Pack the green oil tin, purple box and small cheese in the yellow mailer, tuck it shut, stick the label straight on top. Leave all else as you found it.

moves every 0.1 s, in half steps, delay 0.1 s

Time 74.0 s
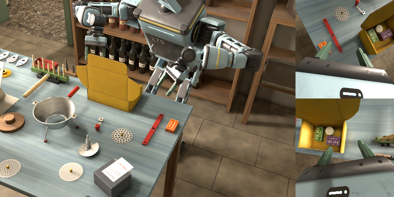C539 R442773656496582443400500508079e410745754 L534773595450582472452500587078e639730607

B504467521
B504467521
B504468520
B503471518
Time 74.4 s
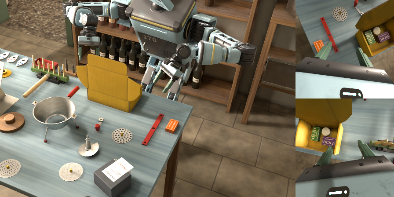C539 R433773655499582443400500502079e396745751 L529773600452582469446500584078e634730619

B502475515
B502481512
B502488508
B501495504
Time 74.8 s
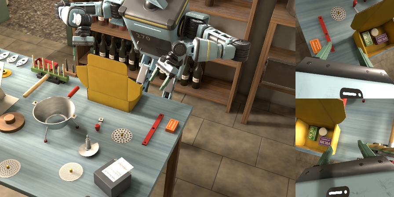C539 R427773655502582443400500497079e385745749 L526772604453582467443500582078e629730628

hold
hold
hold
hold
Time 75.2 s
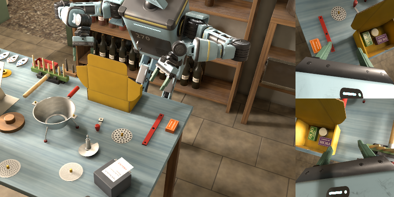C539 R428772654502582443400500497079e384745748 L526773604453582467442500582078e628730629

R498496494498496499500 L496492495499504502500
R497488490494488495495 L493482490500510506495
R495480483489480493500 L488468481498520515500
R492472473484472490495 L481454472498530520490
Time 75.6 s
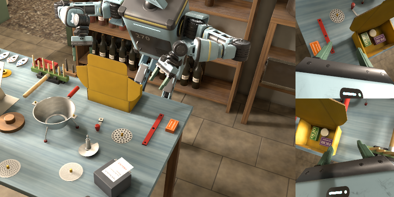C539 R427771653507580441400502491074e384745749 L525770602448580470447498585073e629730629

R492464467481464487500 L478442467497536524500
R491460463479458485494 L474436462498540528494
R489458464476456484500 L473442460497544530500
R489456464474456485495 L474458462497544530497
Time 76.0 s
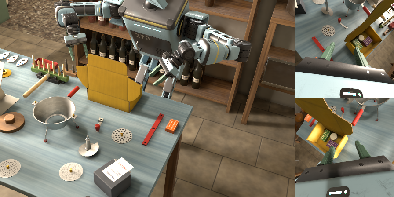C539 R426763646533569436408509463064e384746751 L520757594428568486473492596060e631732630

R489456464474456485500 L476486461497544530500
R490456466476456484494 L476510461497544530497
R490456467477456486500 L476532463497542530500
R490456467475456487495 L479542465495542531500
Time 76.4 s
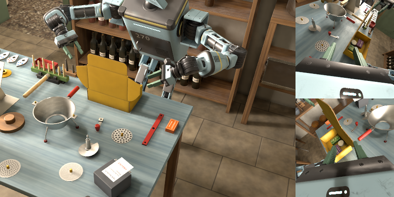C539 R423753638561553441426510433053e385750745 L514756586414550511508492599055e625738626

R493456469474458485500 L482544468496538528500
R495462470477460486497 L485538471497532524500e436538475
R506472471482466489500 L490528480496522516500
R520484471487476491500 L494516487497514509497
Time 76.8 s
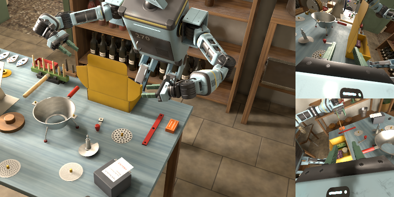C539 R422744631582536456452503412045e388753728 L511764579412533533535498594055e611749619

R532498476492486494500 L496508495
R535506479
R529508485500498500500 L500500500500500500500
R520508492e501498498
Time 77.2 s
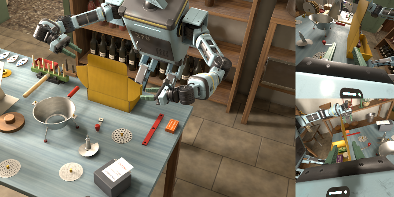C539 R428743626588531463461500408045e392755718 L510766578412531537539500592052e607751618

R509506495 L500500500
hold
R500498500
hold
R500500500
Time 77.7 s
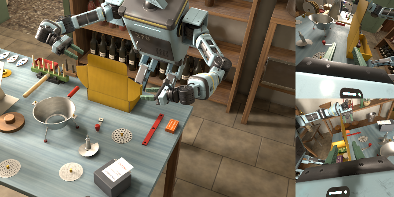C539 R430744625588531463461500408045e393754717 L510766578412531537539500592052e607751618

hold
R510500497500500500495 L499500502
R527498492 L497502505
R547502484500500500491 L495504506500498500500
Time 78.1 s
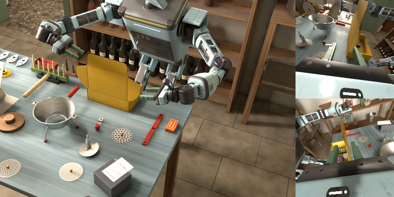C539 R432744625588531463461500408040e393755717 L510766578412531537539500592052e607751618

R563514475
R569522471500500500491
R566524470
R555520475500500500494 L495500504
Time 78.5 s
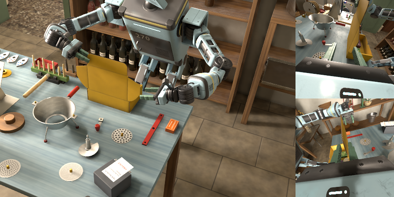C539 R445747620588531463461500408022e395757713 L509766579412531536538500592052e607751618

R539514484 L484500509
R522508491498500501491 L473500514
L466500519
R502502499500500500495 L468500520
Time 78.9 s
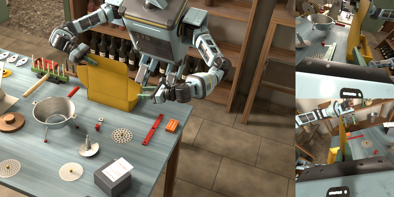C539 R453750617588531463461500408003e398759710 L506766581412531536538500592052e606752618

L479500521
L492500523
L501500525
L502500529
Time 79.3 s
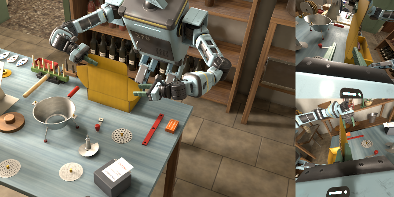C539 R453750617588531463461500408003e398759710 L501766586412531536538500592051e606752618

L499500532
L494500535
L488500537
L484500536
